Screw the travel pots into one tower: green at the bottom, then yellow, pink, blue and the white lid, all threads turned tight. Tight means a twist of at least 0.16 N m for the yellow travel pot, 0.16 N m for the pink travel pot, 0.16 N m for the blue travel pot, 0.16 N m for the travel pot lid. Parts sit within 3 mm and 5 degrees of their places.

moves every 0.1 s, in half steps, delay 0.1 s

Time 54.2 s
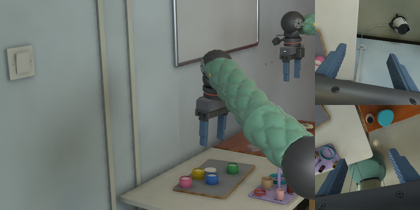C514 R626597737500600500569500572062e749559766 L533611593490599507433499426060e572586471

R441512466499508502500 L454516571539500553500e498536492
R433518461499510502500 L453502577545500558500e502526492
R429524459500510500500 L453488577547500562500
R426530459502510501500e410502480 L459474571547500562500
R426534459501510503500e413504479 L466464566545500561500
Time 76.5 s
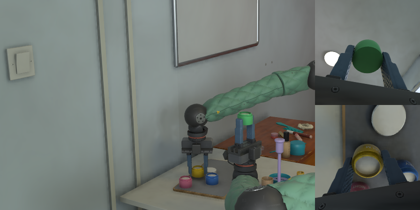C514 R530671693500600500599500485046e652589721 L562600618500400500429500430044e554619497

R510382483500480500500e501452482 L504496500499506502500
R515368470500466500500 L504496500500508500500
R522366455500454500500 L504496500500508500500
R528368444500444500500 L502496501500508500500
R532374433500438500500 L502496501500508500500
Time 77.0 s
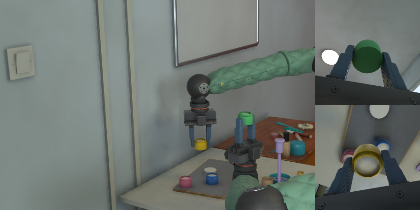C514 R534641685500600500599500512046e656574720 L562600618500400500425500434044e554619497

R535378423500438500500 L503496499500508500500
R538388415500440500500e497460473 L504498500500508500500
R542392409500438500500e497460470 L504498500500508500500
R544402405498438499500e493466468 L504496500500506500500
R546408402498438499500 L502496501500506500500
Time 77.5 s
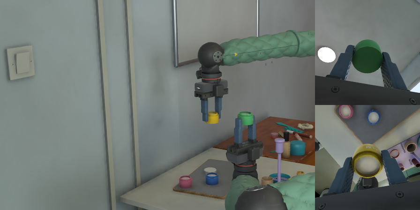C514 R544610662499600500575500566046e660557715 L562600618500400500420500440044e554619497

R548410394500438500500 L502496501500508500500
R548418389500438500500 L503496499500508500500
R551428384501438498500 L504496500500508500500
R553436381500438500500e481484454 L504496500500508500500
R550458390500442500500e476490454 L503496502500508500500
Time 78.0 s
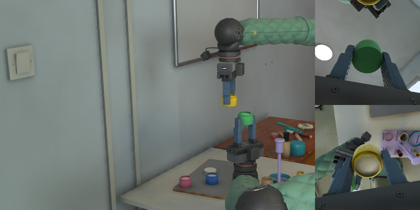C514 R554592636500600501533500594046e659551709 L562600618500400500416500445044e554619497

R544484405498448499500e474506464 L503496499499506502500
R531506430498458499500 L502498501499504502500
R519524460498472499500 L502498501500502500500
R510524487500486500500 L503498502500502500500
R505512499
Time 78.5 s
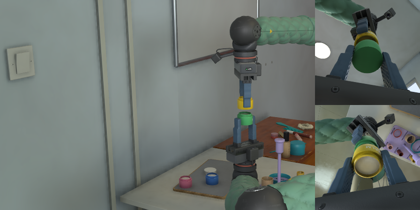C514 R562592618500600500497500600046e656550703 L562600618500400500414500449044e553619497

hold
hold
hold
hold
R500504500
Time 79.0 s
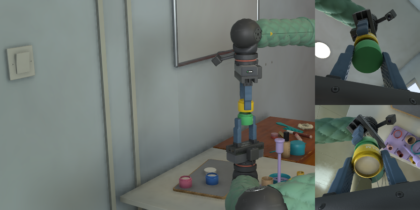C514 R562593618500600500496500600046e655551703 L562600618500400500414500449044e554619497

R498512499
R500514500
R503510499
R503504499500506500500 L504494500500494500500
R503502499500518500500 L504492500500482500500
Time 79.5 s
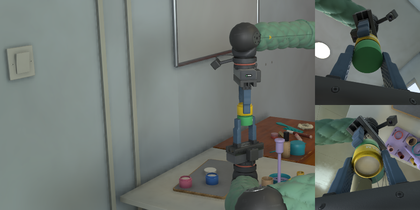C514 R562596618500600500496500600046e655552703 L562601618500400500414500449044e554619497

R503500499500544500500 L504492500500454500500
R503500499499572502500e502482485 L504492500499428502500e498502503
R503500499499596502500 L504492500499404502500e499502506
R503498499499610502500 L504492500502390501500e497502505
R503498499500616500500 L504492500502386501500e498506508
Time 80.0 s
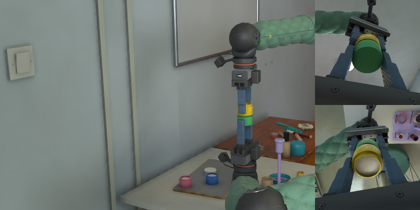C514 R562596618500600500550500587046e657547702 L562601618500400501456500410044e554620497

R503498499499618502500 L502494501500384500500
R503500499499618502500e511464469 L502496501500382500500
R503500499499618502500 L503494502500382500500
R503498499499618502500e510458459 L504492500500382500500e498508503
R503498499499616502500 L504494500500384500500e499504502
